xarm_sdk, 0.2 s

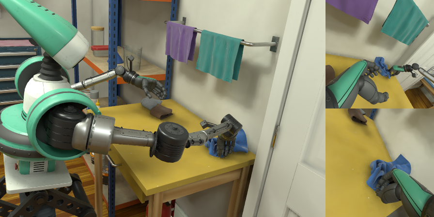R 696 -137 875, 0 1 -100, 64 77 1, 0, tips 16 44 122, 21 56 125, 4 56 124, -12 52 122, -28 55 109. L 530 156 1064, 1 -91 -42, -100 0 -1, 59, tips 15 -9 124, 21 -84 126, 4 -84 125, -13 -84 122, -28 -86 109. Base. Camera -88 -944 1515, 47 80 -38, 87 -48 7
right.set_servo_cartesian([696.4, -136.8, 875.5, 179.7, -0.3, 140.1])
right.set_gripper_position(0)
right.move_thumb(15.9, 44.2, 121.9)
right.move_index(21.4, 56.0, 124.8)
right.move_middle(4.0, 55.6, 123.8)
right.move_ring(-12.2, 52.4, 121.6)
right.move_little(-28.0, 55.1, 109.4)
left.set_servo_cartesian([529.6, 156.4, 1064.3, -179.0, -64.9, -90.8])
left.set_gripper_position(526)
left.move_thumb(14.6, -9.4, 124.3)
left.move_index(21.4, -83.7, 125.6)
left.move_middle(3.6, -83.9, 125.4)
left.move_ring(-12.6, -84.3, 121.9)
left.move_little(-27.6, -86.3, 108.7)
base.move(0.0, 0.0, 0.0)

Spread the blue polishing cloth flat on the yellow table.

right.set_servo_cartesian([696.1, -137.9, 872.7, 180.0, -0.3, 140.1])
right.move_thumb(16.7, 52.7, 118.6)
right.move_index(20.4, 48.0, 121.8)
right.move_middle(4.0, 52.7, 123.0)
right.move_ring(-12.2, 51.3, 121.6)
right.move_little(-27.0, 54.1, 109.4)
left.set_servo_cartesian([529.9, 156.3, 1064.0, -179.1, -64.9, -90.7])
left.move_thumb(14.6, -10.0, 124.3)
left.move_index(21.3, -83.7, 125.6)
left.move_middle(3.6, -83.8, 125.4)
left.move_little(-27.5, -86.4, 108.7)
base.move(0.0, -0.1, 0.0)
